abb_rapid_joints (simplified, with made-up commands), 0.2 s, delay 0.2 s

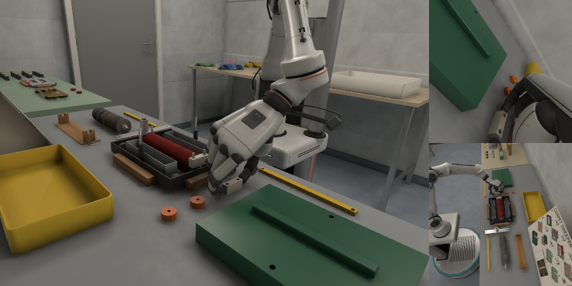R joints -43 22 99 -67 60 50, 594 302 828, 1 -34 -94, 100 1 0, 35, tips 21 28 162, 22 105 164, 9 62 105, -14 57 94, -30 55 84. Torso joints 362. Camera 1016 686 1145, -65 -67 -35, -73 68 4
MoveAbsJ [-42.5,22.3,99.4,-66.7,60.0,49.6], v10, fine, tool0;
g_MoveTo 34.5;
Set_thumb [21.5,27.8,162.1];
Set_index [21.7,105.3,163.6];
Set_middle [8.8,61.9,105.4];
Set_ring [-14.3,56.7,94.0];
Set_little [-30.2,55.4,84.3];
Set_torso [361.6];

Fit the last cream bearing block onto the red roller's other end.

MoveAbsJ [-42.5,22.4,99.6,-66.9,59.8,50.1], v10, fine, tool0;
g_MoveTo 28.5;
Set_thumb [22.6,31.8,158.5];
Set_index [22.9,99.7,156.9];
Set_middle [8.8,61.9,104.8];
Set_ring [-14.4,57.2,93.5];
Set_little [-30.0,55.6,83.9];
